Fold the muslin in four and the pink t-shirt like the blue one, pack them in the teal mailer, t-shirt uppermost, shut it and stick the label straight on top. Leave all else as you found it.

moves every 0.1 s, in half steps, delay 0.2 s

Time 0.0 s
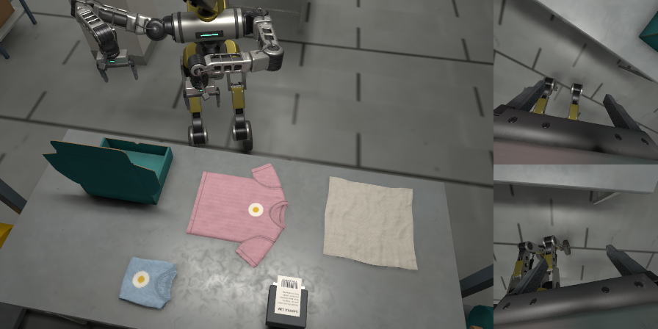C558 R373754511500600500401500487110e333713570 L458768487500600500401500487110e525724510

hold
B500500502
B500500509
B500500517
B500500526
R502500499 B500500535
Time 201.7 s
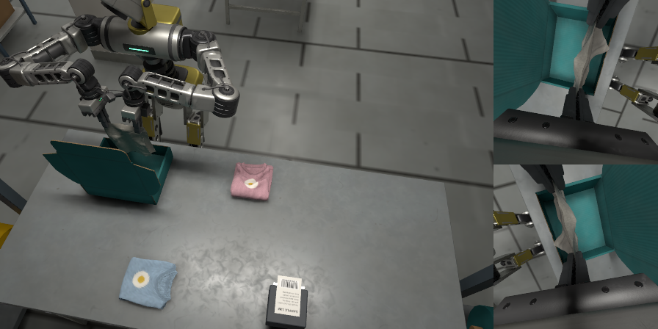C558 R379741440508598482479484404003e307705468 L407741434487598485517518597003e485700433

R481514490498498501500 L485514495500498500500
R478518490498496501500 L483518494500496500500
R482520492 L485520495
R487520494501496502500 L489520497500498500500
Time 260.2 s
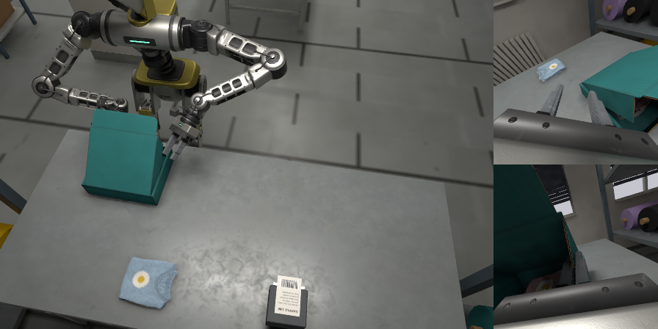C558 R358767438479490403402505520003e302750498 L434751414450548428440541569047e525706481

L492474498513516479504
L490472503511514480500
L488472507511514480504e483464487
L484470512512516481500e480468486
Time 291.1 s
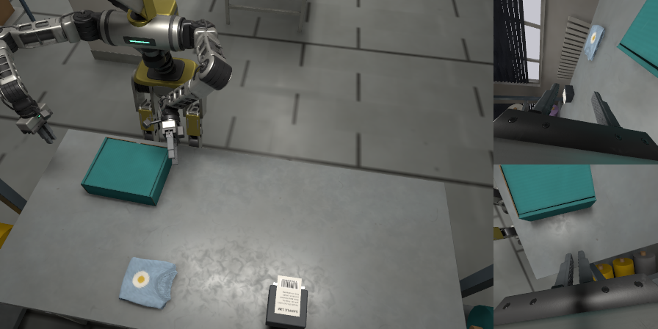C558 R325756434515598483480487403011e281703506 L439755411514528405496596528058e478687449

hold
L500500500500500500497
hold
L500500500500500500497
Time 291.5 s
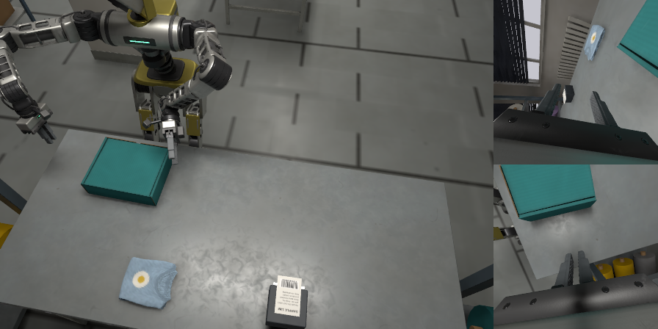C558 R325756434515598483480487403011e281703506 L439755411514528405496596528053e478687449

hold
L500500500500500500497
hold
L500500500500500500497
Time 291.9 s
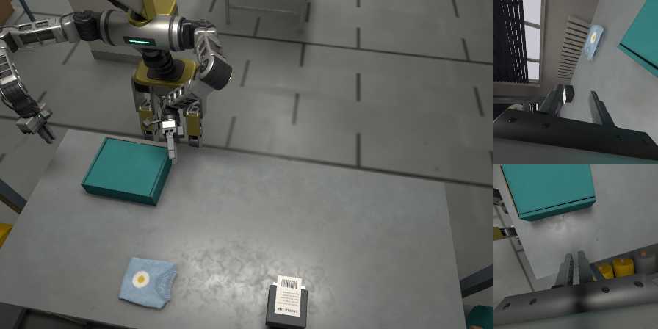C558 R325756434515598483480487403011e281703506 L439755411514528405496596528047e478687449

hold
L500500500500500500497
hold
L500500500500500500497
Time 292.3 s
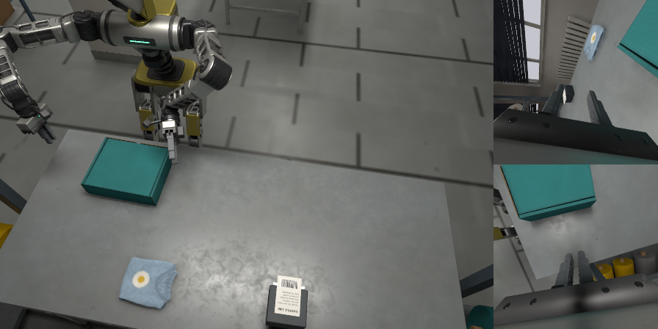C558 R325756434515598483480487403011e281703506 L439755411514528405496596528040e478687449

B500500503
B500500510
B500500519
L500500500 B500500528
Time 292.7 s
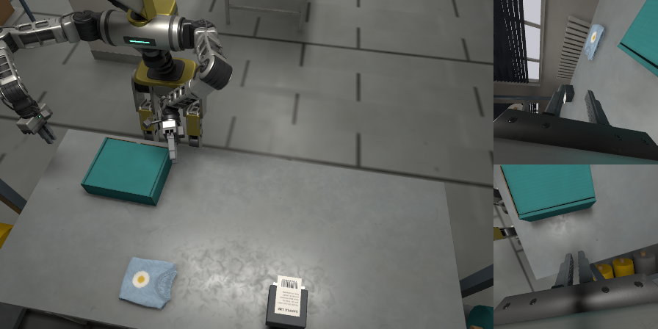C558 R326756433515598484481487403011e282703504 L440754412515528405496596528038e479687450

R502500499 B500500537
L503500501 B500500545
R502500499 B500500553
R502500499 L502500499500498500500 B500500560
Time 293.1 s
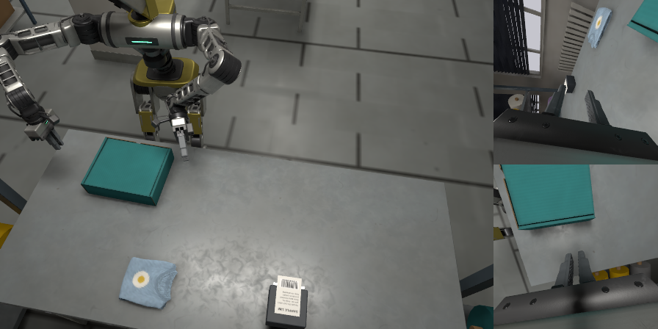C558 R336756426516598485489487401011e284703495 L451754415523528407493596527038e485687455

L500500500 B500500566
B500500570
R502500499498498501500 L501500502 B500500574
B500500578
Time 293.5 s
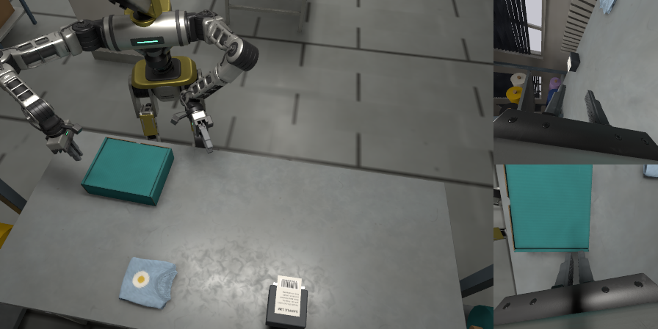C558 R358756414519598488508487401011e294703474 L473754425541528413488596525038e499687470

R501500502500500500500 B500500581
B500500582
B500500582
B500500581
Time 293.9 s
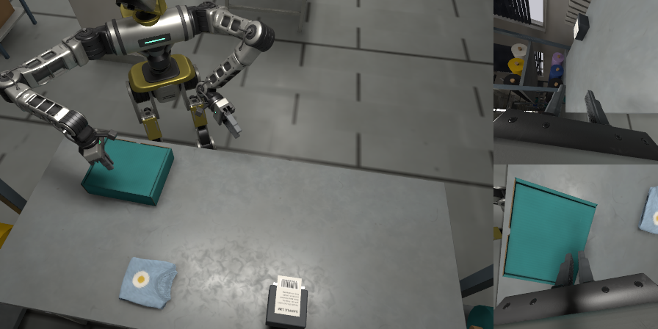C558 R389756406521598493531486406011e312703450 L498754444560528425483596522038e512687493

B500500580
B500500577
B500500573
B500500568
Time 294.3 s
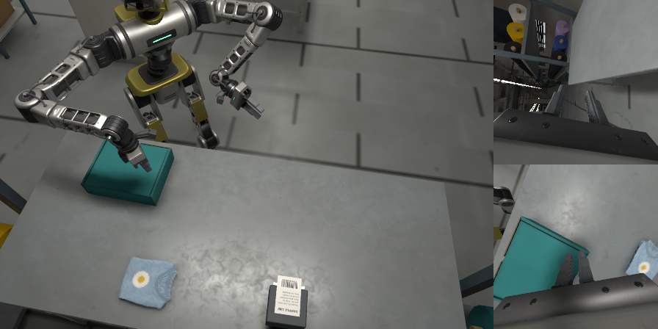C558 R425756406522598499556486418011e343703425 L520754472578528444477596516038e521687527

B500500562
B500500556
B500500549
L499500498 B500500541
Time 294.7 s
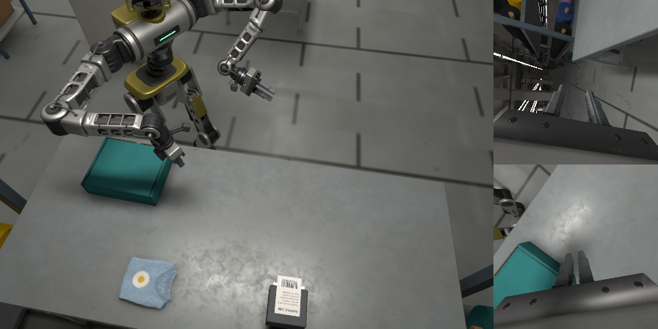C558 R447756411522598502569486429011e361703417 L530754493587528459475596512038e521687544

R499500498 B500500532
B500500524
R497500499 B500500515
R497500499 L499500498 B501500506
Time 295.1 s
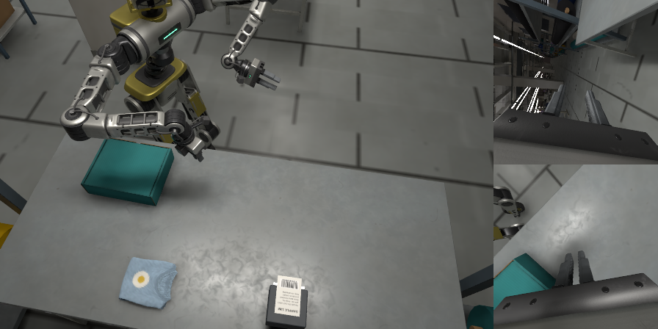C558 R462756416521598505577486437011e377703412 L534754507591528469474596509038e519687558

B508500501
R499500498 B522500500
B537500500
B549500500
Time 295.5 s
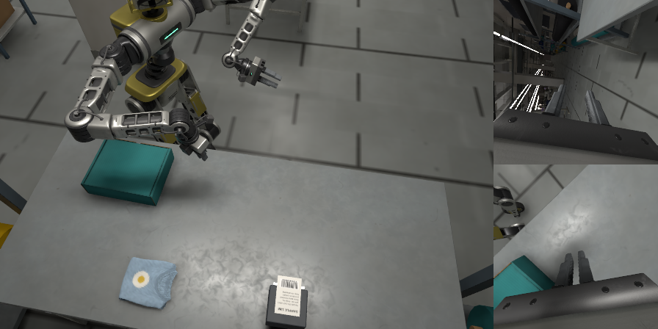C558 R465756416522597505578486439011e381703410 L536754508592528471474596509038e520687560

B557500501
B559500501
B555500501
L500500500 B546500501
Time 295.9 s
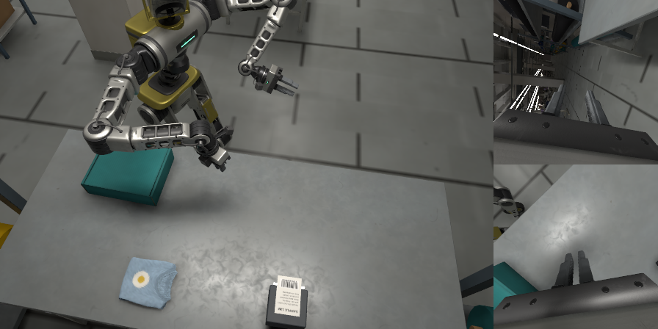C558 R486756402521598505578486439011e402703396 L557754494591528471473596509038e541687546

B534500501
B519500500
B506500498
B499500494
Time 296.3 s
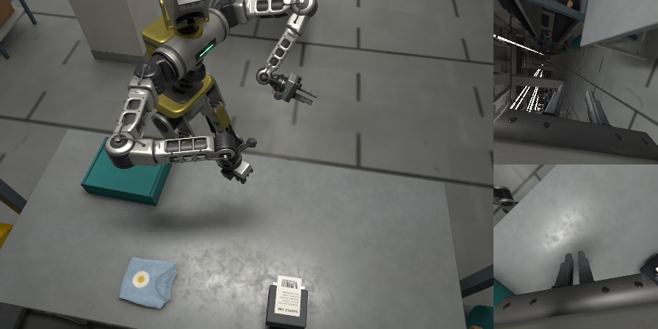C558 R500756393521598506578487439011e416703387 L571755485591528471473596509038e554687537

B498500487
L500500500500502500500 B499500480
L501500497 B500500472
B501500465
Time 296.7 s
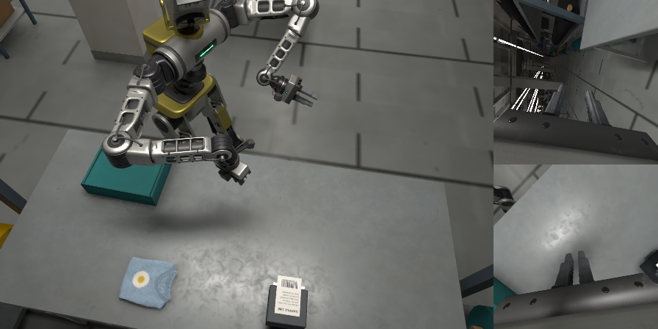C558 R495756392522598505576486436011e411703388 L569755481590528467474596510038e555687534

R497500499 B501500459
B500500453
B500500447
B500500441
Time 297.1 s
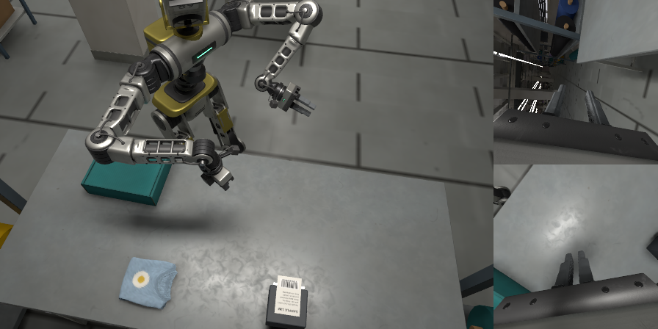C558 R482756387522598502569486429011e400703391 L565754468586528458475596512038e556687524

L499500498 B500500436
B500500431
R498500501500502500500 B500500427
B500500424
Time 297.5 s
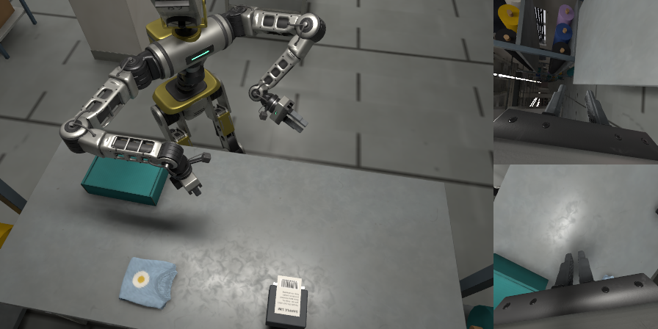C558 R458756382522598498555486417011e379703401 L554754447577528443478596517038e556687504

B500500421
B500500419
B500500417
B500500416
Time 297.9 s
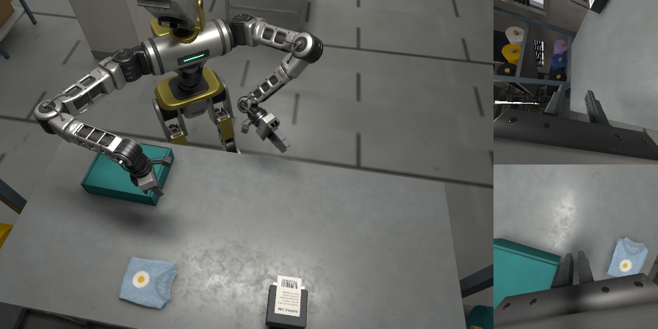C558 R423756383521598492530486406011e349703424 L533754420560528425483596522038e548687472

B500500416
B500500416
B500500417
B500500418
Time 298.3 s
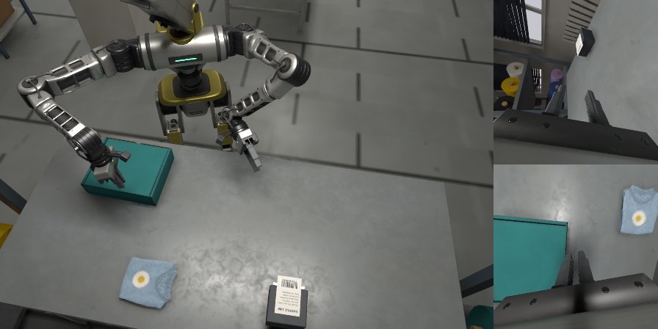C558 R390756392518597487506486401011e329703450 L506754400539528412489596526038e534687447

B500500420
B500500423
B500500427
B500500431
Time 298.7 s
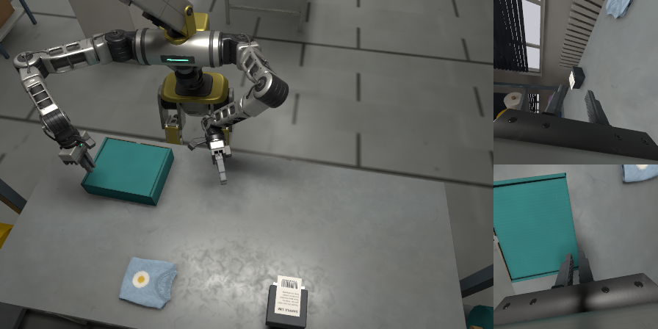C558 R362756408515597483482486403011e317703479 L476754388517528405495596528038e515687427

B500500435
B500500440
B500500446
B500500452
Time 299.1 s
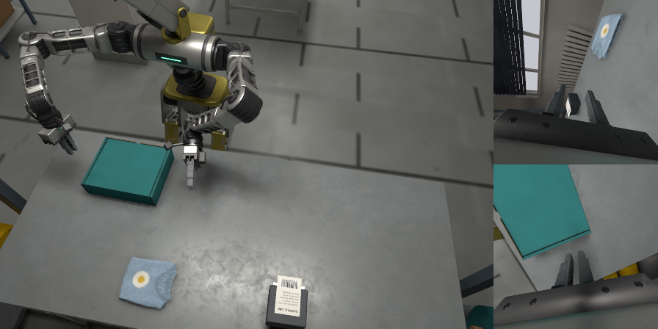C558 R343756426511597481463486408011e313703505 L451754384498528404501596528038e497687414

B500500457
B500500464
R501500497 B500500471
L502500499 B500500478
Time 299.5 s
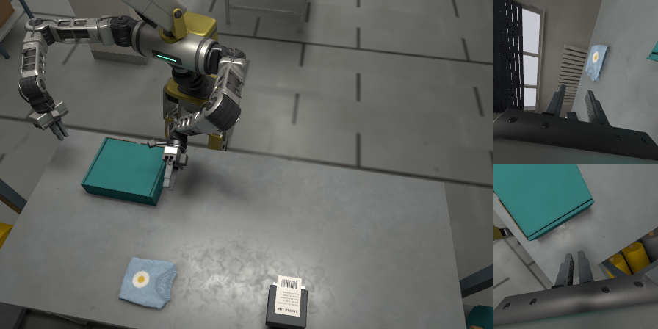C558 R332756440509597479451486414011e313703522 L434754384485528405505596527038e483687408

B500500485
R502500499500498500500 L503500501 B500500493
hold
hold
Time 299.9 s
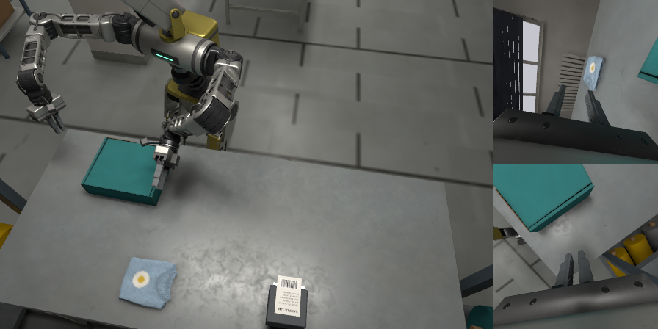C558 R329756445508597479447486416011e313703528 L428754385480528406506596527038e478687406

hold
hold
L533500490500500500497e547510494
L567502480e599522492
L583502476498498501500e612524498
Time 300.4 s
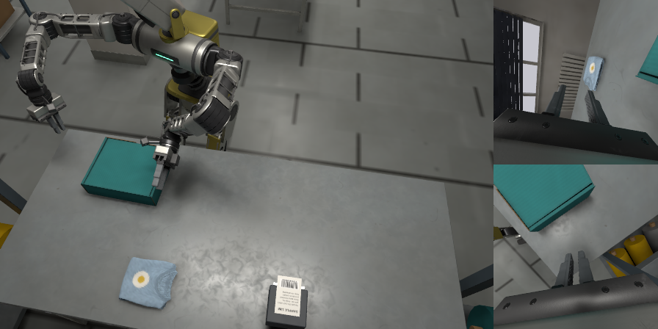C558 R329756445508597479448486416011e313703528 L428754385480528406506596527038e482687406

L580502475e616528510
L576502475e628538523
L577504474498498501500e635540536
L577502474e631542552
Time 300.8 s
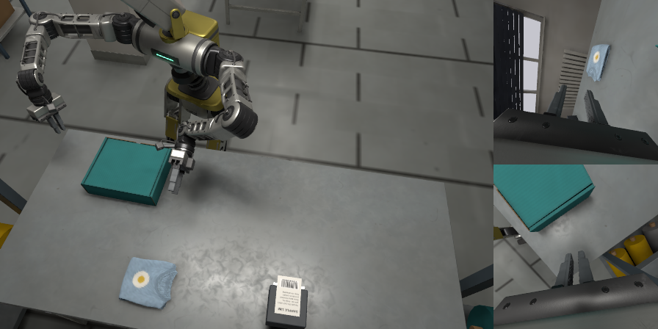C558 R329756445508597479448486416011e313703528 L446755380481527406506596526035e508694408

L576502472e623536566
L576502472498498501500e612534574
L574504472498498501497e599540581
L574504472e586540587
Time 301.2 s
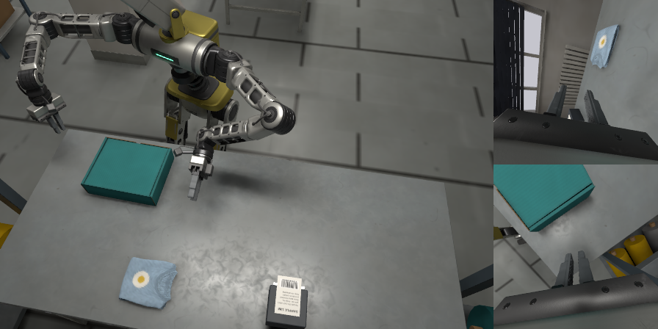C558 R329756445508597479448486416011e313703528 L460755375482526405505596526035e529700417

L574504472498500501500e570534591
L574502472e557530583
L574504472498498501500e544518569
L571504471497498499500e532508556
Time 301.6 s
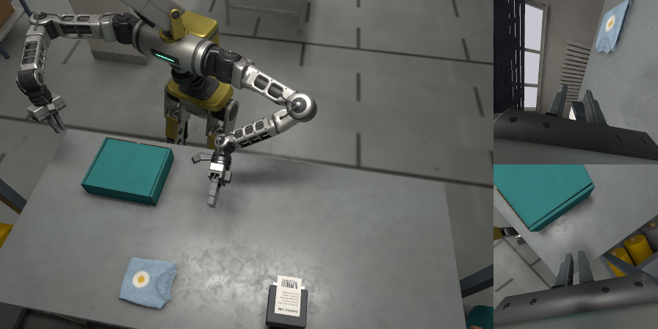C558 R329756445508597479448486416011e313703528 L476756369482525405504597525032e548708435

L570506469e524498546
L570506469498500501500e518490536
L570504469
L569506468
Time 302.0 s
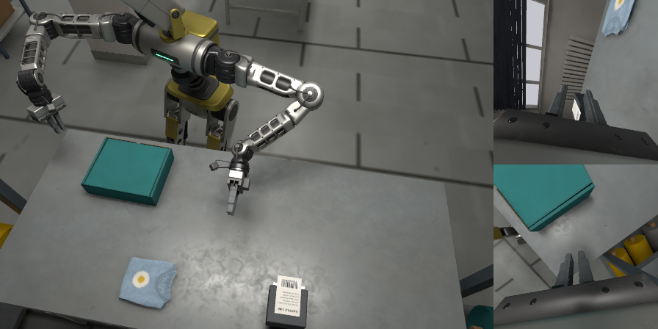C558 R329756445508597479448486416011e313703528 L494757361483524404504597523032e556709451

L566506467
L566506467498500501500
L565506465
L565508465
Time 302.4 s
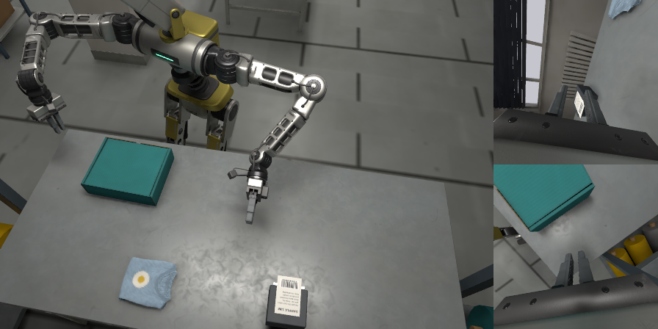C558 R329756445508597479448486416011e313703528 L509758355483523404504597523032e557709455

L565510465497500499500
L565510465
L563508464
L562508463e492496474
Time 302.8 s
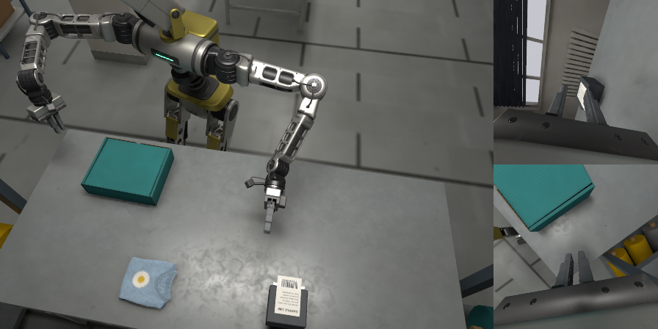C558 R329756445508597479448486416011e313703528 L523760347483522404504598521032e557710455

L556508466498498501500e489492469
L534506478
L512502493
L502500499500500500500
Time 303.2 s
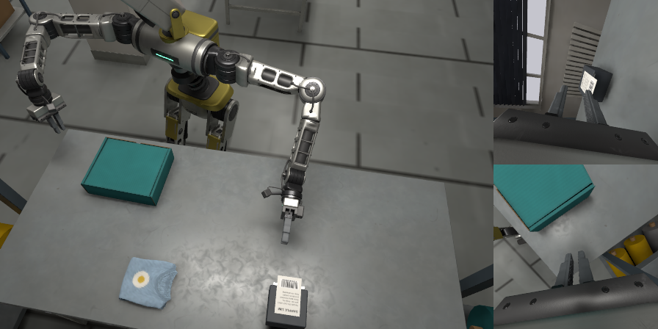C558 R329756445508597479448486416011e313703528 L536762340483521404504598520032e556709450

hold
hold
L503516494497498502500
L506534487492498502500
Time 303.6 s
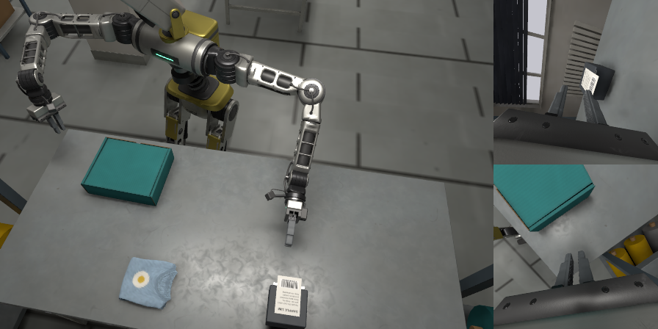C558 R329756445508597479448486416011e313703528 L536762339483521404504598520032e556709450

L509544483489498501500
L509542483489498501500
L509542483489498501500e463520447
L510542485489496501500e464532454
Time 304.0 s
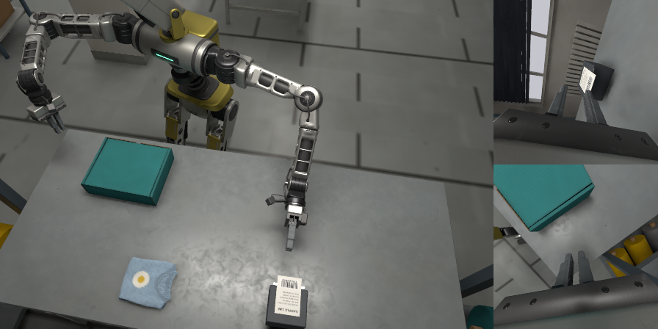C558 R329756445508597479448486416011e313703528 L537769336484515402502599514032e550710439

L508544486491496500500e467540462
L508540486492498502500e467544466
L504524491494498501500
L501508497
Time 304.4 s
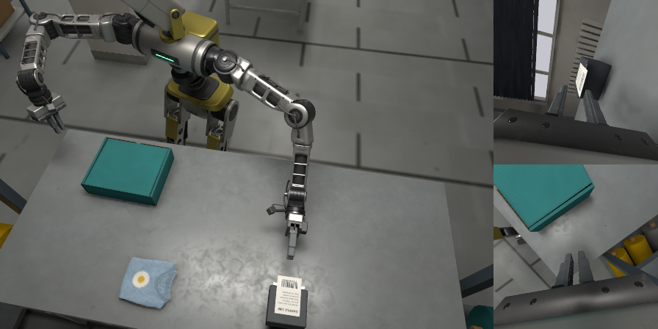C558 R329756445508597479448486416011e313703528 L539777334485508401501600508032e544716432

hold
hold
L498502480501500502497
L496504461
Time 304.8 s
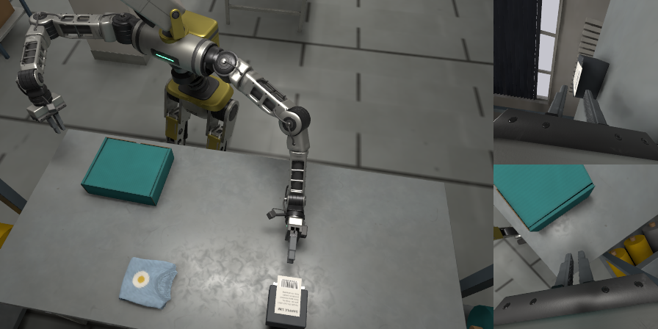C558 R329756445508597479448486416011e313704528 L539780332486505401501600505032e542720429

L494506457502498499497
L495506464502498499497
L497504467500498500497
L498504471500498500497
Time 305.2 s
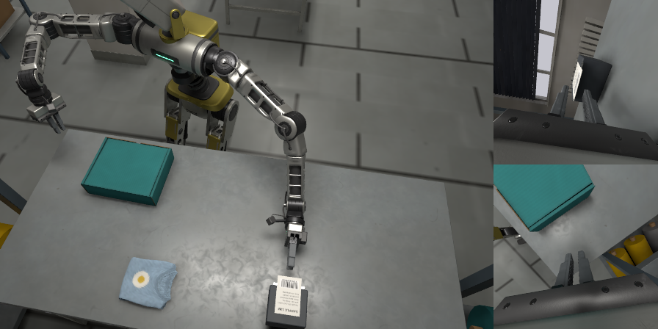C558 R329756445508597479448486416011e313704528 L539781326486505401500600505027e538723426

L497502474500500500497
L497502479502500499497
L497502483502500499497
L498502488500500500497
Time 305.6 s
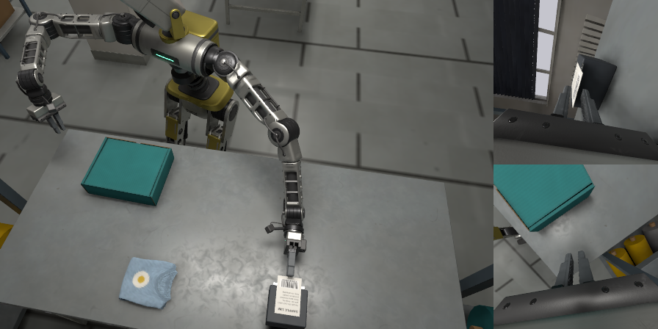C558 R329756445508597479448486416011e313704528 L538782319487505401500600506019e531728422

L499502494500500500497
L501500497500500500497
L502498499500500500497
hold
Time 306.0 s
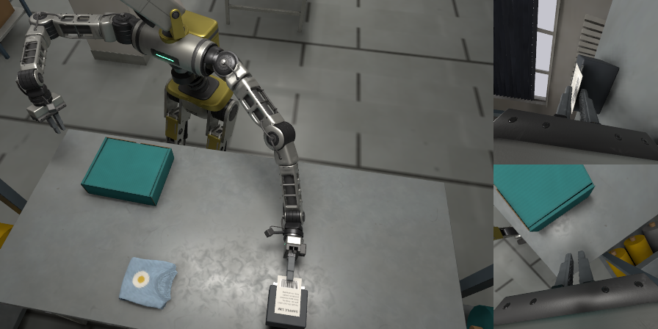C558 R329756445508597479448486416011e313704528 L538782317487506401501600506015e530729421

L500500500500500500496
hold
L498500501500500500497
hold
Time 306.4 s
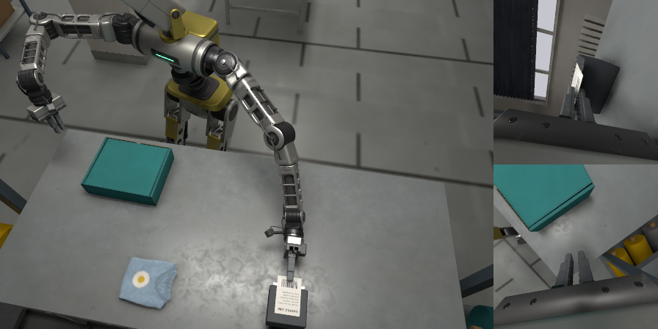C558 R329756445508597479448486416011e313704528 L538782317487506401501600506006e530729421

hold
hold
hold
hold
hold
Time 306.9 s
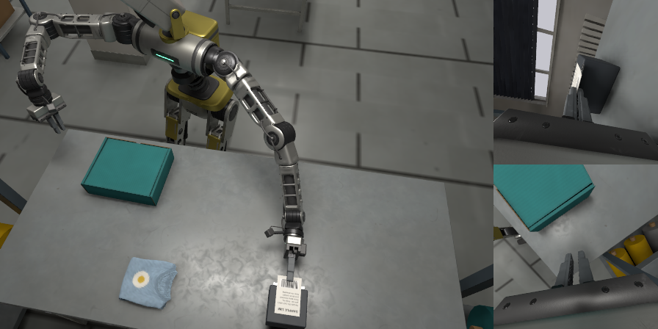C558 R329756445508597479448486416011e313704528 L538782317487506401501600506000e530729421

hold
L499500503
L501498506
L501496511
L501494513
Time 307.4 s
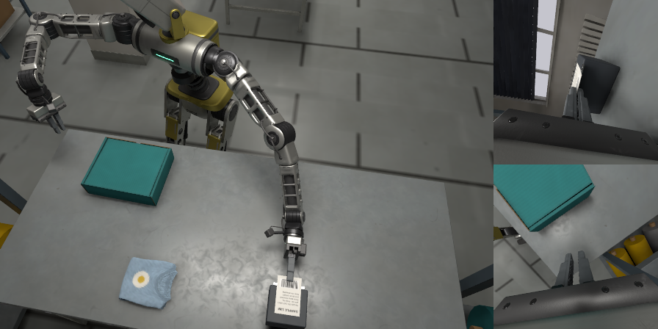C558 R329756445508598479448486416011e313704528 L538782317487506401501600506000e530728421

L503492510
L502494508
L503492510
L501494511
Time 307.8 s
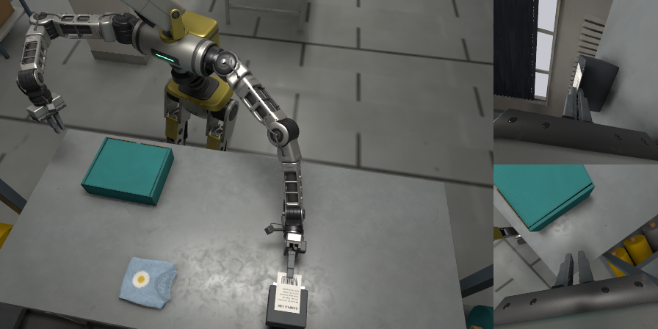C558 R329756445508597479448486416011e313704528 L538780319487506401501600506000e533726423

L501492511
L500494509
L500494509
L501494511
